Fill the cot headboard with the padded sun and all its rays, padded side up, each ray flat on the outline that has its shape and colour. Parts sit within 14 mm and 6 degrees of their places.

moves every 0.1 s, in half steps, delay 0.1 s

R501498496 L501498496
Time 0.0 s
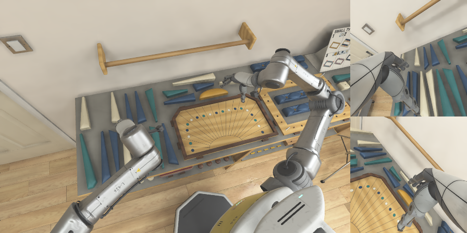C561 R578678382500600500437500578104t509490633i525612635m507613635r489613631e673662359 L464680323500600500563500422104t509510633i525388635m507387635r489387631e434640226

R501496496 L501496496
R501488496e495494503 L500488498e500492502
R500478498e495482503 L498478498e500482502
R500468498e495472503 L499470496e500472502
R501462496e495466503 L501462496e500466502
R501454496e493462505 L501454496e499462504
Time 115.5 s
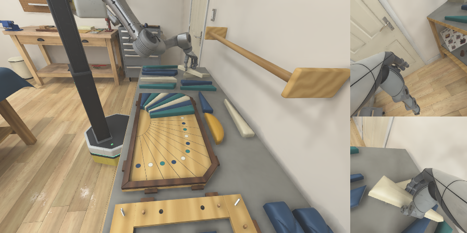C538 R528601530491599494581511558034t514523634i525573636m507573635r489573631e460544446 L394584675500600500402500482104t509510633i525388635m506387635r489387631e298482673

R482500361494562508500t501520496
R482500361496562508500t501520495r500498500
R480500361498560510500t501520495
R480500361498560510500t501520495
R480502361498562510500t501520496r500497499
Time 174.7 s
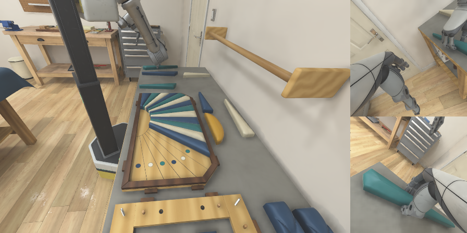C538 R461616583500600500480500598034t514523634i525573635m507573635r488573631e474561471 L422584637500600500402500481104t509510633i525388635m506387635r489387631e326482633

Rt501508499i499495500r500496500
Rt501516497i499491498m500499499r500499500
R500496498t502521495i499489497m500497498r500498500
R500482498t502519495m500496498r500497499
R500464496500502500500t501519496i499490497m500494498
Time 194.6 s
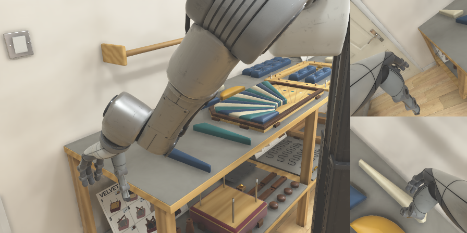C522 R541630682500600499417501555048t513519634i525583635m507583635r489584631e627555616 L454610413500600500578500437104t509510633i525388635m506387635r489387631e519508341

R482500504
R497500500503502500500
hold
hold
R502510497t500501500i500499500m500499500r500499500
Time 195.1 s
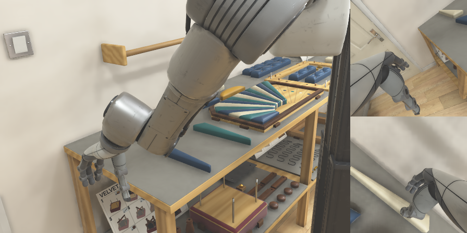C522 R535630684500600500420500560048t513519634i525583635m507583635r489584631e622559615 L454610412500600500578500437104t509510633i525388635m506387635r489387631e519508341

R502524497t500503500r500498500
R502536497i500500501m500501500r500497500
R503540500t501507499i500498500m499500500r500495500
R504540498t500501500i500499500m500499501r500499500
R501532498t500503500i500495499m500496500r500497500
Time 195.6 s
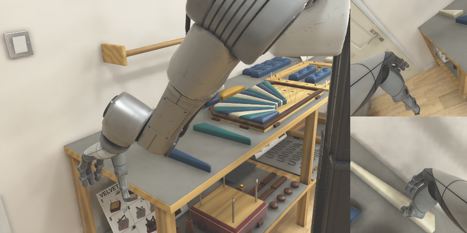C522 R535638683500600500420500560045t514522634i525583636m507583635r489581631e619562614 L454610412500600500578500437104t509510633i525388635m506387635r489387631e519508341

R501518498t500503500i500495500m500495500r500495500
R501508498m500495500
Rt501504500i500496500m500495500r500495500
Rt500498500i500495500m500495500r500500499
Ri500495500m500495500
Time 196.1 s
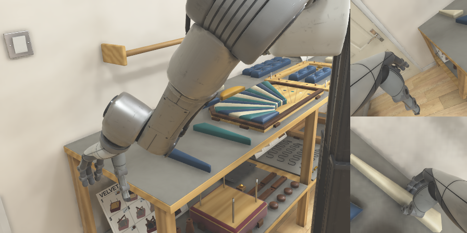C522 R535643683500600500420500560035t514525634i525577635m507577635r489576632e617564613 L454610412500600500578500437104t509510633i525388635m506387635r489387631e519508341

Rt500505499i500499500m500499500r500499500
R503496500t501515497i500497499m500500499r500499500
R504484498t502522495i499494498m500498499
R503466500t502519495i499491497m500496498r500497499
R507446498t501517496i499489497m500493498
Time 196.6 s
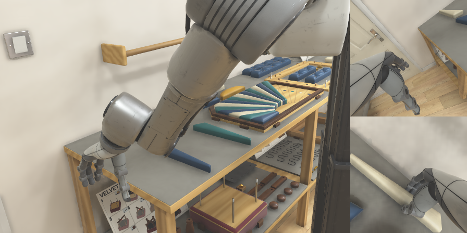C522 R535642683500600500420500560033t515527634i525576636m507576635r489576631e618564613 L454610412500600500578500437104t509510633i525388635m506387635r489387631e519508341

R519432495500496503500t501517496
R558446487503488505500t501517496
R600466480507480508500t501518496i499490498
R625482474508476509500t501518496
R632490475507474511500t501518496m499495499
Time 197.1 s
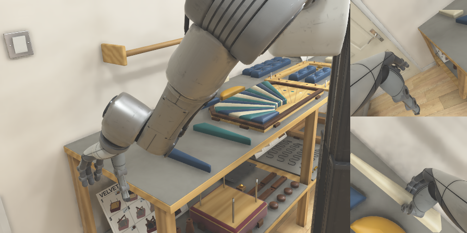C522 R546629681497600503415496553032t515527634i525575635m507575635r489575631e634554613 L454610413500600500578500437104t509510633i525388635m506387635r489387631e519508341

R627496475505476509500t501518496e582398499
R619496479505478509500t501518495e567428487
R619496479505478509500t501518495e563482456
R625496477504474511500t501518495
R632494475503472512500t501518495
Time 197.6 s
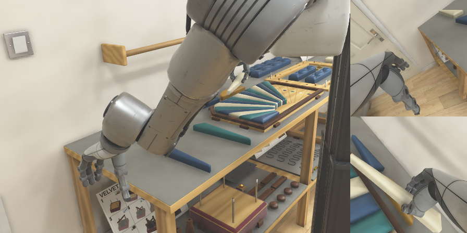C522 R578628675487599509407485533032t515527634i525575635m506575635r489575631e657536607 L454610412500600500578500437104t509510633i525388635m506387635r489387631e518508341

R636496473504472514500t501518495m500494498
R634498473503474512500t501518495
R631500476503476512500t501518495e511520470
R615500481501478511500t501518495e502508491
R598500483501480508500t501518495e495504506
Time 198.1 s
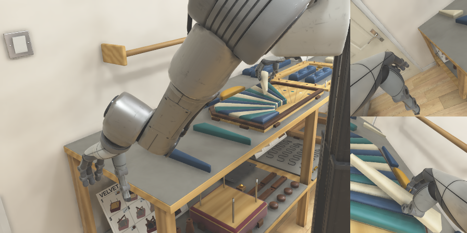C522 R612626668474596509404473509032t515527634i525575635m506575635r489575631e666547589 L454610412500600500578500437104t509510633i525388635m506387635r489387631e518508341

R575502486499484507500t501518495
R551500490499490504500t501518495
R531500494499494502500t501518495
Rt501518495
R504500498500500500500t501518495r500498500
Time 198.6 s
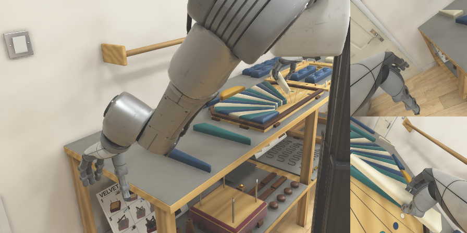C522 R630626665467594506406467497032t515527634i525575635m506575635r489575631e664548591 L454610412500600500578500437104t509510633i525388635m506387635r489387631e518508341

Rt501518495
Rt501518495
R501508498t500518495r500497499
R503520500500498500500t500518495
R503532500t500518495
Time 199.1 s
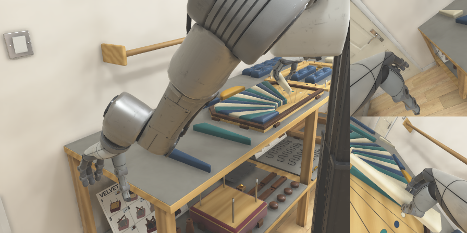C522 R630627665467594506406467497032t515527634i525575635m506575635r489575631e664548591 L454610412500600500578500437104t509510633i525388635m506387635r489387631e518508341

R502536501t500518495
R500534500t500518495
R499528502t500517496
R499520502t500508498i499496499m500498499r500499500
R500510503502500501500t500500499i500501500m500501500r500501500
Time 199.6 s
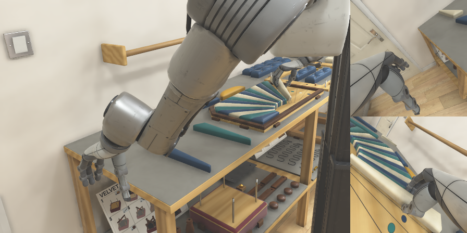C522 R630636665467594505406467496032t515527634i525575635m506575635r489575631e657553595 L454610412500600500578500437104t509510633i525388635m506387635r489387631e518508341

R502504501t500499500
Rm500501500r500501500
R501496498500500503500t500500501i500501500m500501500r500501500
R501494498501500506500t500499500i500502500m500502500r500502500
R501494498500500510500t499495500i500505500m500505500r500506500
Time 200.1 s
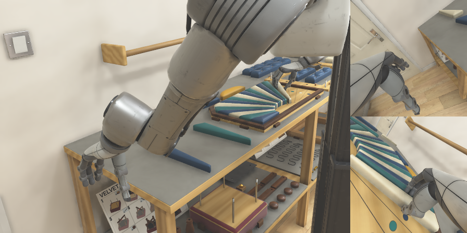C522 R630637666466594506406466496035t514525634i525576635m506577635r489576631e654554596 L454610412500600500578500437104t509510633i525388635m506387635r489387631e518508341

R503496500500500513500t499494500i500505500m500505500
R502496501500500513500i500504500r500504500
R498496503501500511500
R495498503
R493502502500500503500
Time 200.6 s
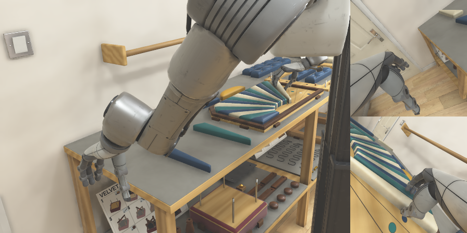C522 R630636666456590507410456496047t513519634i525582635m506582635r489582631e649555601 L454610412500600500578500437104t509510633i525388635m506387635r489387631e518508341

R490502503
R492500504
R496500502
hold
hold
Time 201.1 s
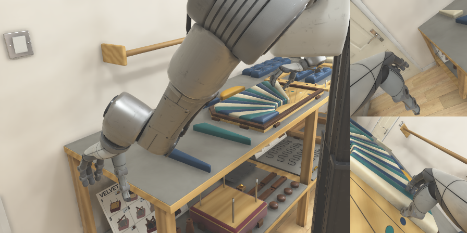C522 R628637667455589507411455496047t513519634i525582635m506582635r489583631e646555603 L454610412500600500578500437104t509510633i525388635m506387635r489387631e518508341

R500496500t500501500
R503484500
R502468497
R492454481498498499500e572484442
R474448462500496497500e584478429
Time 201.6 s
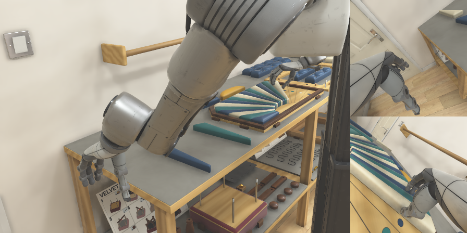C522 R628634668455589507411455496047t513519634i525582635m506582635r489583631e651555600 L454610413500600500578500437104t509510633i525388635m506387635r489387631e518508341

R447462432501490496500
R423480411501486496500
R410492398499486494500
R408498397499484494500i500499500e537488447
R408500397499484494500e527486463
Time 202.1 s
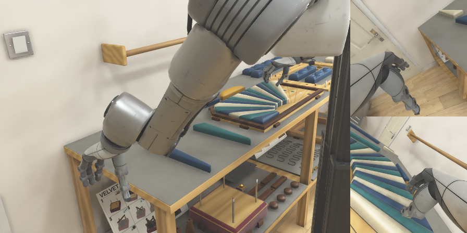C522 R612626649461592503409461488047t513520634i525582635m506582635r489583631e669551580 L454610412500600500578500437104t509510633i525388635m506387635r489387631e518508341

R407500398499484494500e520486475
R405500397499484494500
R407502396501484493500m500499500r500499500
R407500396501484493500
R408500397501484493500e495490522
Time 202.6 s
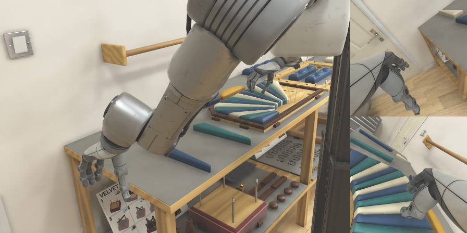C522 R588627622468595498409468475046t513520634i525581635m506582635r489582631e674547574 L454610412500600500578500437104t509510633i525388635m506387635r489387631e518508341

R409500400501484493500e487496533
R407502398501484493500e477512533
R407500398501484493500e468536521
R408500397502484494500t500501500e459560503
R408500397502484494500e447582486
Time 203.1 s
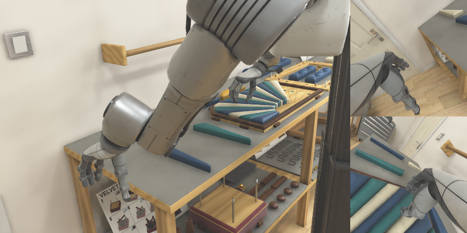C522 R563628595477597494411476461046t513520634i525581635m506581635r489582631e669549581 L454610412500600500578500437104t509510633i525388635m506387635r489387631e518508341

R408500397503484492500e435594476
R409500400503484492500e424596473
R409500400503484492500e413594472
R410500398503484492500e404590470
R410500398503484492500e394584470
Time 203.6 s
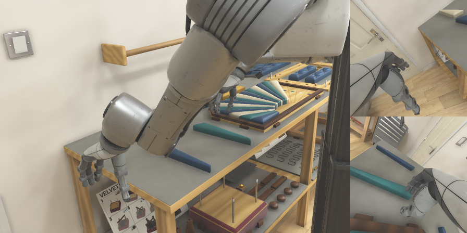C522 R538628567485599494416484448045t514520634i525581635m506581635r489582631e651573575 L454610412500600500578500437104t509510633i525388635m506387635r489387631e518508341

R411500399503484492500e387576469
R411502399502484494500e381566467
R410502398502484494500e375556465
R410500398503484492500e372546462
R410500401505484494500e371536459
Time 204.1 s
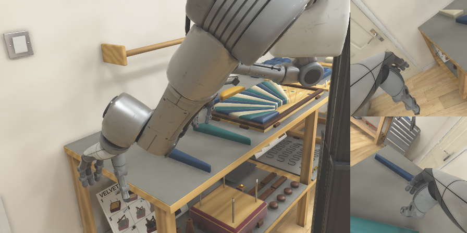C522 R514629540493600495424492436045t514520634i525581635m506581635r489582631e620592566 L454610412500600500578500437104t509510633i525388635m506387635r489387631e519508341

R415500405504486495500
R426498416504488495500e392514476
R442498431502490497500e403502503
R459498452501492498500e429496510
R474500469500494500500e449494513
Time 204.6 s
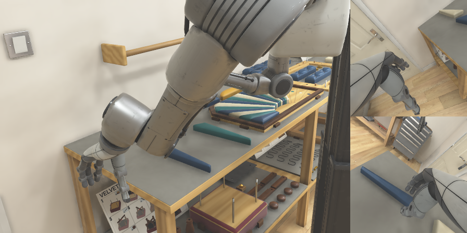C522 R492630516499600500432499427045t514520634i525581635m506581635r489582631e589598560 L454610412500600500578500437104t509510633i525388635m506387635r489387631e519508341

R487498484e471496510
hold
hold
hold
hold
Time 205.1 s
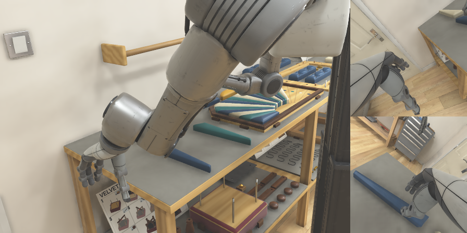C522 R488630512500600500434500425045t514520634i525581635m506581635r489582631e583597562 L454610412500600500578500437104t509510633i525388635m506387635r489387631e519508341

hold
R503500502
R505500504
hold
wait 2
R503512500t500503500i500499500m500499500r500499500
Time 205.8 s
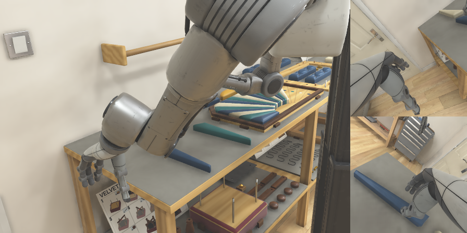C522 R489630512500600500434499425045t514520634i525581635m506581635r489582631e583597562 L454610412500600500578500437104t509510633i525388635m506387635r489387631e519508341

R502526497501500498500t501507499i500496500m500498500r500496500
R504538498t500503500i500497500m500497500r500497500
R503544500t500503500m500499500r500495500
R502544501t500508498i500496499m500497499r500495500
R502534501t500502500i500497500m500497500r500498500
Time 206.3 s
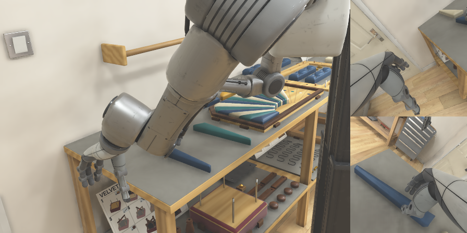C522 R489638512501600500434501425038t514525634i525578635m506579635r489578631e584598561 L454610412500600500578500437104t509510633i525388635m506387635r489387631e519508341

R503520500t500503500i500496500m500495500r500496500
R503508500t499496501i500502501r500495500
Ri500502500m500495500r500501500
R503500502m500495500r500502500
Rm500495500
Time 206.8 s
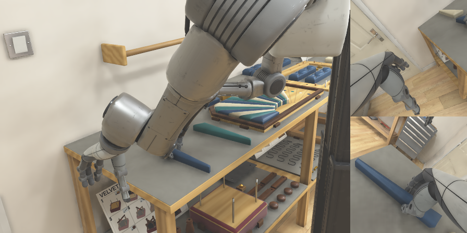C522 R489643512500600500434501425033t514526634i525577636m506573635r489573631e585598560 L454610412500600500578500437104t509510633i525388635m506387635r489387631e519508341

Rt501507499i500496500m500500499r500499500
R502498501t501515497i499492499m500499499
Rt502521495i499489498m500497498r500497499
R502496501t501517496m500493498
R502482501t501516495i499490497m500491497
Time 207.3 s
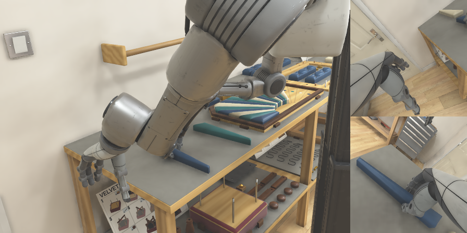C522 R489643512500600500434501425028t515529634i525574635m506573635r489574631e585598561 L454610412500600500578500437104t509510633i525388635m506387635r489387631e519508341

R503466502t501516495
R507446508t501516496
R512434520499502502500t501517496r500499500
R532448556496510502500t501517496i499492498e540496524
R555472592495516503500t501517495m500493498
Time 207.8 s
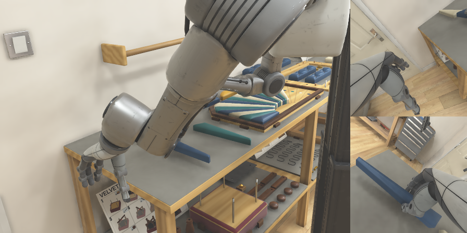C522 R490633513500600500434500425028t515529634i524573635m506572635r489573631e585597563 L454610412500600500578500437104t509510633i525388635m506387635r489387631e519508341

R568488610496518505500t501517495
R572494618498520506500t501517495
R571498620497520508500t500517495e609468546
R572498618495520506500t500517495e609462540
R572498618496520505500t500517495e604454539
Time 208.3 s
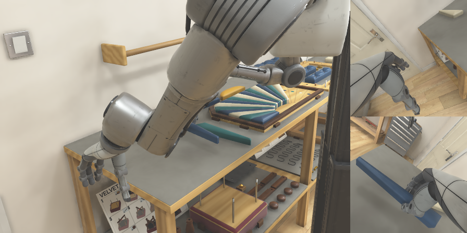C522 R506628541494600496422493437028t515529634i524573635m507573635r489573631e612592575 L454610412500600500578500437104t509510633i525388635m506387635r489387631e519508341

R572498618498520506500t500517495e600446535
R575498618499520507500t500517495e599440533
R577498615499520507500t500517495m500492497e594436529
R581498610498518506500t500517495e590430525
R585498608498518506500t500517495i500492498e586424520
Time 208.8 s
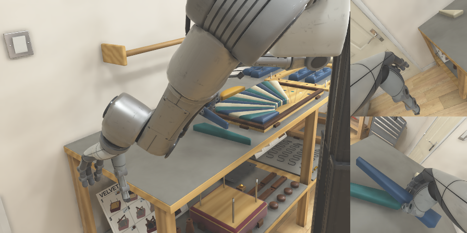C522 R525628572487599495413486453028t515529634i524573635m507572635r489573631e639577584 L454610412500600500578500437104t509510633i525388635m506387635r489387631e519508341

R589498604499518507500t500517495
R595500598499518507500t500517495
R599500594501518506500t500517495e571412513
R602500591501518506500t500517495e562414508
R607500584501516506500t499517495e555414505
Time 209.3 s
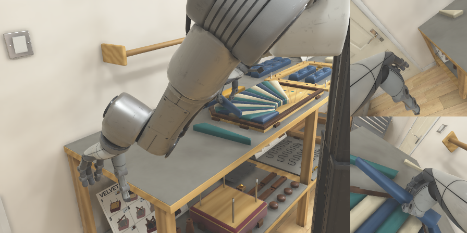C522 R549627599480598496407480468028t515529634i525573635m507572635r489573631e661554589 L454610412500600500578500437104t509510633i525388635m506387635r489387631e519508341

R609500581499516504500t499517495e549428493
R612500578499516504500t499517495e543458468
R614500575501516506500t499517495
R615498573501516506500t499517495
R614500572499514504500t499517495
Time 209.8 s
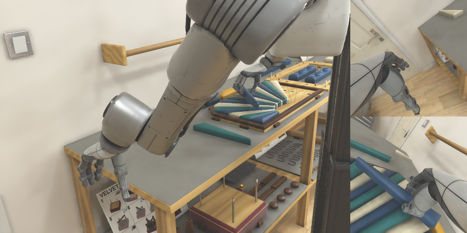C522 R578627621474597500405475482028t515529634i525573635m507572635r489573631e673540583 L454610412500600500578500437104t509510633i525388635m506387635r489387631e518508341

R613502574499514504500t499517495
R611502575501516506500t499517495
R611502572501516506500t499517495e497514490
R613502574499514504500t499517495e492510507
R611502572499514504500t499517495e486512517
